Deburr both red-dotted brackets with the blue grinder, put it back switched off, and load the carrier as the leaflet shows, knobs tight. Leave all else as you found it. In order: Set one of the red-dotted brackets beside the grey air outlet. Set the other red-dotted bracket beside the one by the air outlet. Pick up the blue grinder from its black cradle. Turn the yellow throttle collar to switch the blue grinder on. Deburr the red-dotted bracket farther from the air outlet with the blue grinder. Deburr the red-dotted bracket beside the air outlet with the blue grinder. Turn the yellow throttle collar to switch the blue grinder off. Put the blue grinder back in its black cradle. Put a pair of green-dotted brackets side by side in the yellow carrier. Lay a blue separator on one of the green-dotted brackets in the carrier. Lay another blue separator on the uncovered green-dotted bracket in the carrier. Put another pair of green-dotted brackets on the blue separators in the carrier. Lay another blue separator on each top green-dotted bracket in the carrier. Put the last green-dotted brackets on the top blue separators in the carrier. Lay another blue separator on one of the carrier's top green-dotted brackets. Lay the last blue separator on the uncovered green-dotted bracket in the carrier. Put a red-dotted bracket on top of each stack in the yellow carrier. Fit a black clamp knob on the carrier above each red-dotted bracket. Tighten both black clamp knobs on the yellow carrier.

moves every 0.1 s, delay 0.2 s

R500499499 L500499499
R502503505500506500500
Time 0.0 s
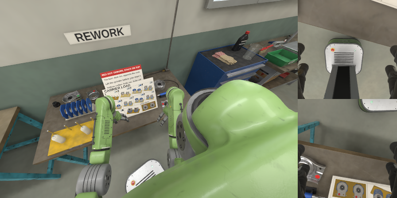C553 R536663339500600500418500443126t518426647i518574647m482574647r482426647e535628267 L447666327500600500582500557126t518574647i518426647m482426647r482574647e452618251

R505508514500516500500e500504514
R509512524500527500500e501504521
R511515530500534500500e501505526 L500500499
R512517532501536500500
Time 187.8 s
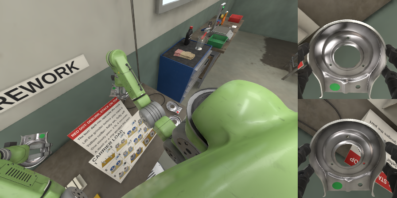C553 R454625367491599511487510401108t519439647i518563647m482564647r482438646e504601309 L370627281472592527408482466109t519562647i518437647m482437647r482563647e434622232

R459499473494531502500 L548498549506480487500
R466501477492525498500 L547500548505480487500
R476503484491517494500 L546500548504480488500
R487503491493510494500 L542500543504481489500
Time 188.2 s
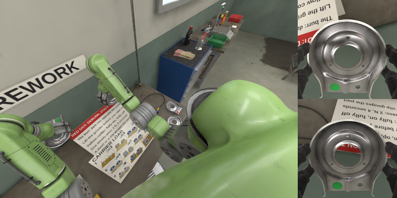C553 R437626356494600506446502416108t519439647i518563647m482564647r482438646e494597308 L389626301480594526421500439109t519562647i518437647m482437647r482563647e438617238

R496500496497504497500 L536499536504484491500
L525498523503490494500
L513497510502496497500
hold
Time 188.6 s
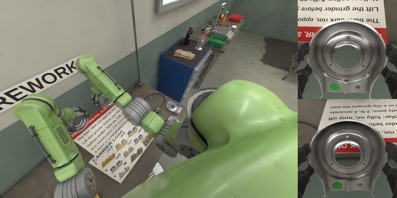C553 R434627354501600500439500421108t519439647i518563647m482564647r482438646e490592308 L404627316486596525437511423109t519562647i518437647m482437647r482563647e441614245

hold
hold
L500499499500500500500
hold
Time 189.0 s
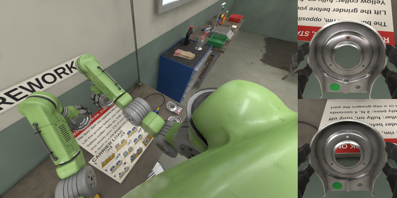C553 R433627354500600500439500421108t519439647i518563647m482564647r482438646e490592309 L404627317487596526438513422109t519562647i518437647m482437647r482563647e440614246

L502498499 B494502500
B485506500
B474510500
B464514500
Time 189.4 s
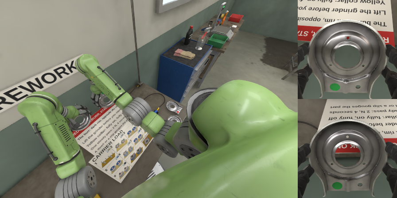C553 R434627353500600500439500421108t519439647i518563647m482564647r482438646e490592308 L404627316487596525438512422109t519562647i518437647m482437647r482563647e440614245

B454517500
B447520500
Lt499481502i501531502m501531502r501469502 B441522500
Li501531502m501531502r501469502 B438523500
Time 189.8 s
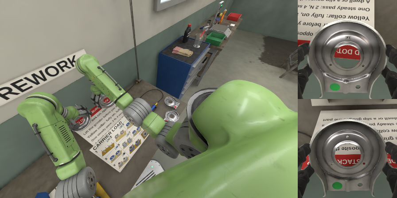C553 R434627353500600500439500421108t519439647i518563647m482564647r482438646e490592310 L405627316487596526438512422109t519562647i518437647m482437647r482563647e440614247

Li501531502m501531502r501468502 B436524500
Li501531502m501531502r501468502 B436524500
Li501531502m501531502r501468502 B438523499
Li501531502m501530502r501468502 B443521500
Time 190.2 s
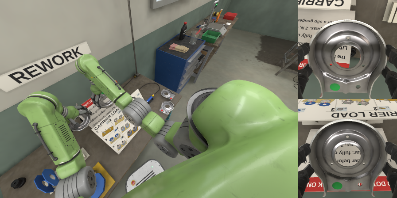C553 R434627354500600500439500421108t519439647i518563647m482564647r482438646e490592309 L404627317487596526438512422109t519563647i518437647m482437647r482563647e440614246

Li501531502m501530502r501468502 B448519500
Li501531502m501530502r501468502 B456516500
Li501531502m501530502r501468502 B464513500
Li501531502m501530502r501468502 B475510500
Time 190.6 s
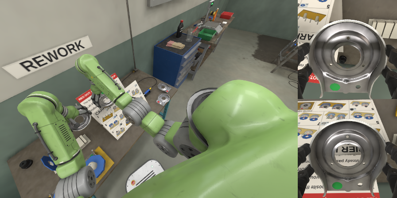C552 R433627355500600500439501421108t519439647i518563647m482564647r482438646e489592313 L404626318487596526438513422109t519563647i518437647m482437647r482563647e439614250

Li501531502m501530502r501468502 B486506500
Li501531502m501530502r501468502 B494504500
Li501531502m501530502r501468502 B494507500
Li501531502m501530502r501468502 B489516500
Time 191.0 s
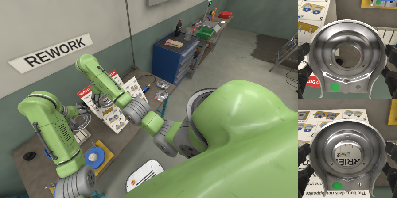C552 R433627355500600500439500421108t519439647i518563647m482564647r482438646e489592311 L404626318487596526438513422109t519563647i518437647m482437647r482563647e439614248

Li502531502m502530502r501468502 B481526500
Li502531502m502530502r502468502 B474535500
R499493487501500500500 Li502531502m502530502r502468502 B468542500
Li502531502m502530502r502468502 B463549500
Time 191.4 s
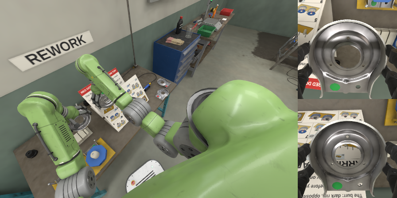C553 R433627352500600499439499421108t519439647i518563647m482564647r482438646e490592304 L404627315486596525438512422109t519563647i518437647m482437647r482563647e440614242

Li502531502m502530502r502468502 B461552501
Li502531502m502530502r502468502 B460554501
Li502531502m502530502r502468502 B459554500
R501499502 Li502531502m502530502r502468502 B460554500
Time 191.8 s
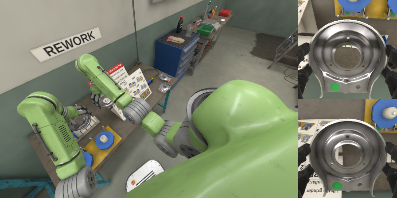C552 R434627354500600500439500421108t519439647i518563647m482564647r482438646e490592310 L404627317487596526438513422109t519563647i518437647m482437647r482563647e440614247

Li502531502m502530502r502468502 B462550500
Li502531502m502530502r502468502 B466546500
Li502531502m502530502r502468502 B470540500
Lt499481502i502531502m502530502r502468502 B476533500
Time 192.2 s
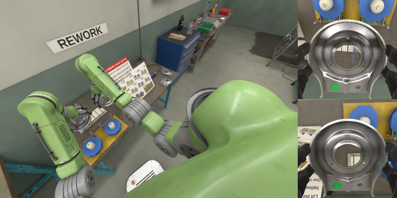C552 R434627354500600500439500421108t519439647i518563647m482564647r482438646e491592310 L404627317487596526438513422109t519563647i518437647m482437647r482563647e441614247

Li502531502m502530502r502468502 B482523500
Li502531502m502530502r502468502 B489514500
Li502531502m502530502r502468502
Li502531502m502530502r502468502
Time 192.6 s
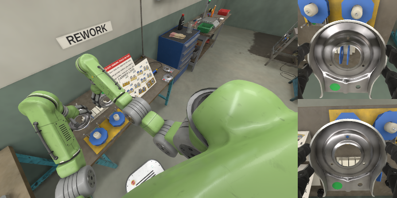C552 R434627355500600500439500421108t519439647i518563647m482564647r482438646e491592312 L405627318487596526438513422109t519563647i518438647m482437647r482563647e441614249

Li502531502m502530502r502468502
Li502531502m502530502r502468502
Li502531502m502530502r502468502
Li502531502m502530502r502468502
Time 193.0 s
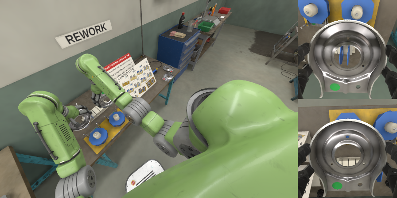C553 R433627353500600499439500421108t519439647i518563647m482564647r482438646e490592308 L404627317487596526438512422109t519563647i518438647m482437647r482563647e440614245

Li502531502m502530502r502468502
Li502531502m502530502r502468502
Li502531502m502530502r502468502
Li502531502m502530502r502468502
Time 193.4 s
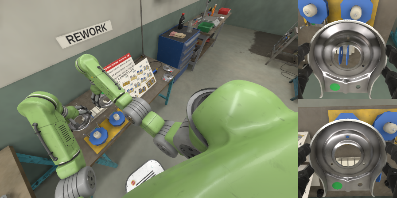C552 R433627354500600500439500421108t519439647i518563647m482564647r482438646e490592309 L404627317487596526438513422109t519563647i518438647m482437647r482563647e440614247

Li502531502m502530502r502468502
R502507498 Li502531502m502530502r502468502
R502521497e502515499 Li502531502m502530502r502468502
R502535497e504521497 L501510497498500499500i502531502m502530502r502468502e499499502
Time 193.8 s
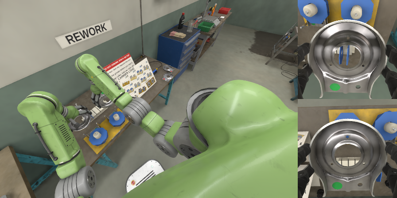C553 R433628354500600500439500421108t519439647i518563647m482564647r482438646e490593308 L404627317487596526438512422109t519563647i518438647m482437647r482563647e440614246

R502543498e505522496 L502529498495500497500i502531502m502530502r502468502e501505498
R502548499e503512498 L502547499492500496500i502531502m502530502r502468502e501511498
R502549500e504504497 L502559500490500495500i502531502m502530502r502468502e500516501
R502550500e504499497 L502564500489500495500i502531502m502530502r502468502e498518504
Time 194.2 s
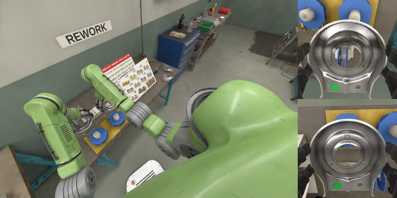C553 R434643354501600500439500421108t519439647i518563647m482564647r482438646e492599308 L404634317490597521439510422109t519563647i518438647m482437647r482563647e440615246

R503552499e504499498 L502566499489500495500i502531502m502530502r502468502e497519506
R502546498e503498499 L502558498491500495500i502531502m502530502r502468502e497516506
R502538498e501498500 L502549498494500496500i502531502m502530502r502468502e497512505
R502523498 L501530498497500498500i502531502m502530502r502468502
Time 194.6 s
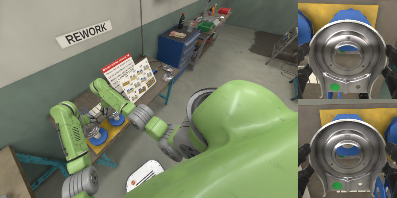C553 R434667354501600499439500421108t519439647i518563647m482564647r482438646e494600305 L405665316498600503439501421109t519563647i518437647m482437647r482563647e440623247

L501511498i502531502m502530502r502468502
Li502531502m502530502r502468502
Li502531502m502530502r502468502
Li502531502m502530502r502468502
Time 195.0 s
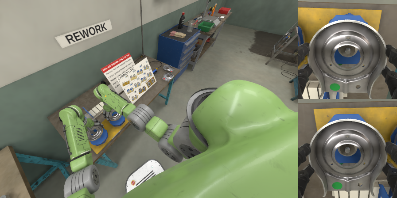C553 R434673353500600500439500421108t519439647i518563647m482564647r482438646e495600305 L405673316500600500439500421109t519563647i518437647m482437647r482563647e439625248

Li502531502m502530502r502468502
Li502531502m502530502r502468502
R501499499 Li502531502m502530502r502468502
Li502531502m502530502r502468502
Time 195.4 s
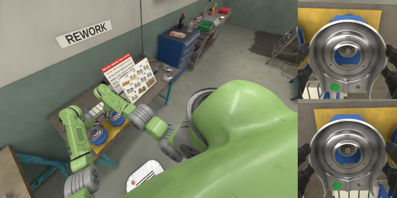C553 R434673354500600500439500421108t519439647i518563647m482564647r482438646e494600306 L405673316500600500439500421109t519563647i518437647m482437647r482563647e439625248

L501498498i502531502m502530502r502468502
Li502531502m502530502r502468502
Re502530499 L501498498i502531502m502531502r502468502
Re502530499 Li502531502m502531502r502468502
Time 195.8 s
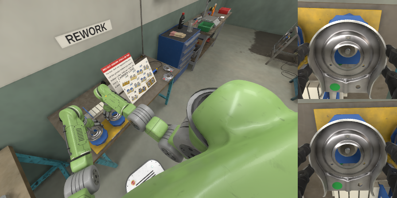C553 R434673353500600500439500421108t519439647i518563647m482564647r482438646e494600305 L405673316500600500439500421109t519563647i518437647m482437647r482563647e439625247

Re502530499 Li502531502m502530502r502468502
Re502530499 Li502531502m502530502r502468502
Li502531502m502530502r502468502
Li502531502m502530502r502468502
R502498498 Li502531502m502531502r502468502
R502501499 L501501499i502531502m502531502r502468502
R501511499e499510501 L501511499500500500500i502531502m502530502r502468502e499499502
R501520500501500500500 L501521500i502531502m502530502r502468502
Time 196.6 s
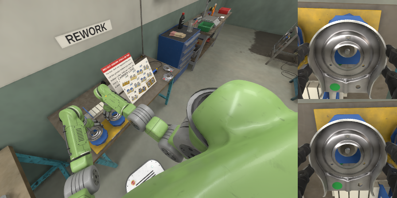C553 R434673353500600500439500421108t519439647i518563647m482564647r482438646e495600305 L405673316500600500439500421109t519563647i518437647m482437647r482563647e439625247

R502526499 L500527500i502531502m502530502r502468502
R501526499 L500527500500500500500i502531502m502531502r502468502
R501524499 L501525498i502532502m502531502r502468502
R501519499 L502519498i502531502m502530502r502468502
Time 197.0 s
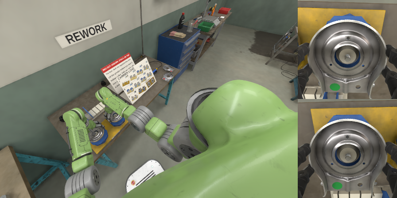C553 R434682354501600500439501421108t519439647i518563647m482564647r482438646e494606306 L405683316501600500439500421109t519563647i518437647m482437647r482563647e439627247

R502509499 L502509498i502531502m502530502r502468502
L501501499i502531502m502530502r502468502
R502499498 Li502531502m502530502r502468502
Li502531502m502531502r502468502
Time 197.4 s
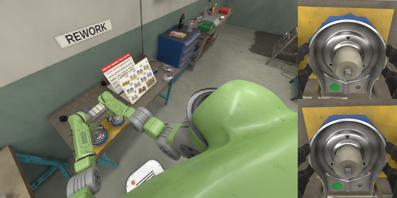C553 R434689354501600500439501421108t519439647i518563647m482564647r482438646e493608306 L405690316501600500439500421109t519563647i518438647m482437647r482563647e440629247

R501500499t500514501i500479502m500479502r500522502 L501500499t499488501i501521502m501520502r501479502
R501499499t500503501i500495501m500495501r500505501 L501499499t500497501i500505501m500505501r500495501
R501496499t500499500i500501500m500501500r500499500 L501496499t500501500i500499500m500499500r500501500
R501489499t500499500i500501500m500501500r500499500 L501488499t500501500i500499500m500499500r500501500
R501481499t500499500i500502500m500502500r500499500 L501481499t500501500i500498500m500498500r500501500
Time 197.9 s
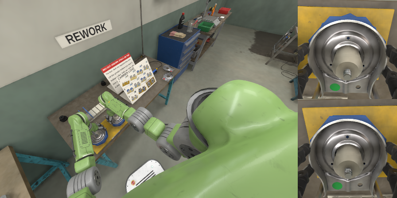C553 R434689354501600500439501421111t519437647i518564647m482565647r482436646e493608306 L405690316501600500439500421112t519564647i518436647m482436647r482565647e440629247

R501478499t500498500i500502500m500502500r500498500 L501479499t500502500i500498500m500498500r500502500
R502483498t500493500i500506500m500506500r500493500 L501483499t500506500i500495500m500495500r500505500
R501490499i500504500m500504500 L501490500
Rt499496500 Li500497500m500497500
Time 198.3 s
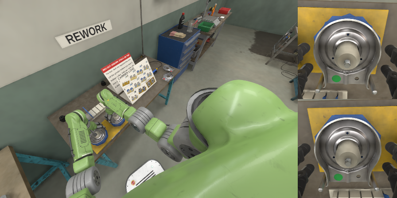C553 R434682354500600501439501421116t519435647i518567647m482568647r482434646e494606306 L405683316500600500439500421117t519566647i518434647m482433647r482567647e439627247

L500499500r500501500
hold
hold
hold
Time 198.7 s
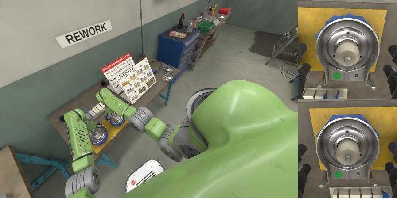C553 R434681354500600501439501421125t518429647i518571647m482572646r482428646e494605306 L405681316501600500439500421126t519571647i518429647m482429647r482571647e439627247

R502498499
hold
hold
R495496499502490502500t500501500i500499500m500499500r500502500 L490493492
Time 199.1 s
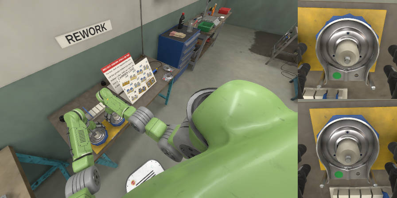C553 R434681354500600501439501421125t518429647i518571647m482572646r482428646e494605306 L405681316501600500439500421126t519571647i518429647m482429647r482571646e439627248

R489493499504479504500t500507500i500493500m500493500r500508500 L479485484
R484490498506470505500t500512500i500488500m500488500r500513500 L469478477
R481489498507465505500t500510500i500489500m500488500r500513500 L465475474
R480488498509462505500t500507500i500489500m500489500r500512500 L468478476
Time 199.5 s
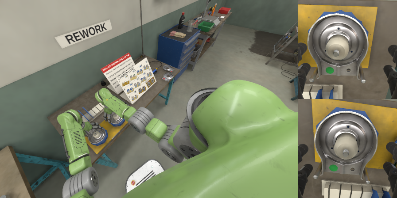C553 R430679354495600505461503408111t518436647i518563647m482564647r482437646e494605304 L397676311501600500439501421126t519571647i518429647m482429647r482571647e437625245

R480489499510462505500t500505500i500489500m500488500r500513500 L475483481
R480491499511462504500t500505500i500489500m500488500r500513500 L487490490
R480493500512462503500t500506500i500489500m500488500r500513500
R481495500513463502500t500508500i500488500m500488500r500513500e498499496
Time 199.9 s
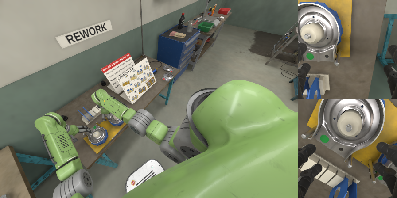C552 R422675354486598512508513401090t518445647i518551647m482551647r482451646e495605303 L387669304501600500439501421126t519571647i518429647m482429647r482571647e434623244

R481497499514463501500t500509500i500488500m500488500r500512500e498498496 Le498501503
R480498499516463501500t500509500i500488500m500488500r500512500
R480499499517464500500t500509500i500488500m500488500r500512500
R480499499517465499500t500509500i500488500m500488500r500512500
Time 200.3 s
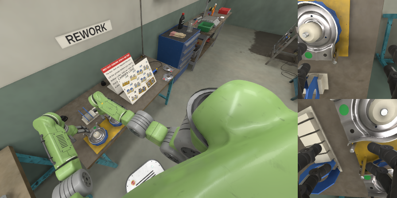C553 R412673354474594521562533429063t518456647i518535647m482535647r482467646e493605300 L386669303501600500439500421126t519571647i518429647m482429647r482571647e433623244

R480499499518465499500t500512500i500487500m500488500r500512500
R481500499519466498500t500512500i500488500m500488500r500505500
R481500499520467497500t500513500i500494500m500494500r500505500
R480499499522467496500t500513500i500495500m500495500r500503500 L501499499
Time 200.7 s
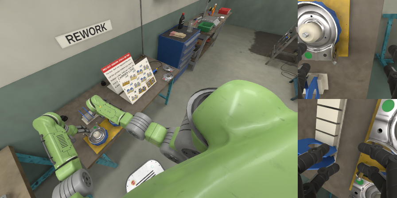C553 R403673354464589528588543479035t518470647i518521647m482521647r482481646e492607298 L386669303501600500439500421126t519571647i518429647m482429647r482571647e433623244

R480500499522467496500t500503499i500495499m500495499r500505499
R480499499523468495500t500507497i500486495m500487495r500513496
R481500499524469495500t500502500i500499500m500499500r500501500e493500498
R481500499525470494500t500508498i500493497m500493497r500506497
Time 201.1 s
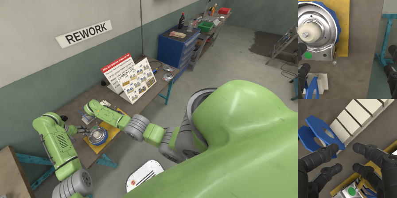C553 R393673354454581536588534534016t518480646i518512645m482512645r482487645e490608297 L386669303501600500439500421126t519571647i518429647m482429647r482571647e433623244

R481501500524472493500t500499501i500507502m500506502r500494502
R482504502521477494500t500500501e489505502 Le499499501
R484507503516483496500i500506502e489506503 Le499498501
R491506502509490498500r500498501
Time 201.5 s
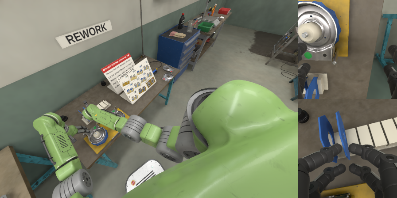C552 R384674355446573542568508573014t518483646i518514646m482513646r482486646e486608297 L386669303501600500439500421126t519571647i518429647m482429647r482571647e433622244

hold
hold
hold
hold
